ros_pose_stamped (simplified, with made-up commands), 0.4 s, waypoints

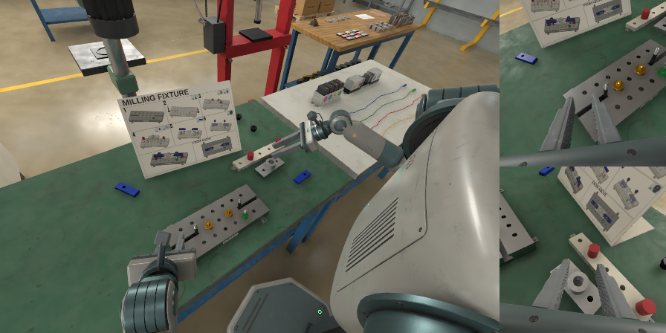R 431 -386 970, 65 34 -68, 45 -89 0, 45. L 479 113 992, 48 -54 -69, -75 -66 0, 28. Camera 220 255 1603, 29 -60 -75, -84 -54 10
right_pose: {position: {x: 0.4312, y: -0.3858, z: 0.9704}, orientation: {x: -0.891, y: -0.213, z: -0.390, w: 0.095}}
right_gripper: {position: 0.0447}
left_pose: {position: {x: 0.4792, y: 0.1126, z: 0.9919}, orientation: {x: 0.838, y: -0.377, z: 0.359, w: 0.163}}
left_gripper: {position: 0.0279}

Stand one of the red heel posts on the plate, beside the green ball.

right_pose: {position: {x: 0.4518, y: -0.5256, z: 0.9489}, orientation: {x: -0.916, y: -0.081, z: -0.392, w: 0.033}}
right_gripper: {position: 0.0487}
left_pose: {position: {x: 0.4794, y: 0.1123, z: 0.9919}, orientation: {x: 0.838, y: -0.377, z: 0.359, w: 0.162}}
